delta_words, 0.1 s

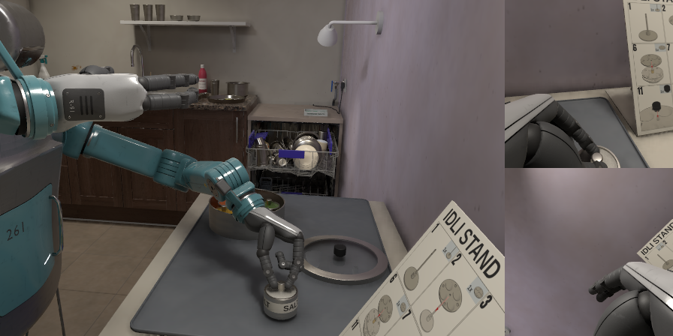R -134 48 559, 23 -9 97, 97 10 -22, 96, tips 15 -12 123, 21 106 124, 4 106 125. L 57 393 640, -1 74 -67, -100 0 1, 2, tips 15 -33 124, 16 -56 125, 6 -44 71. Camera 456, 0 29 96, 100 -2 0

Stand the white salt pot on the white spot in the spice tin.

R right 0 L up 40 tipaway 0 close 2t500495498i501506498m500500498
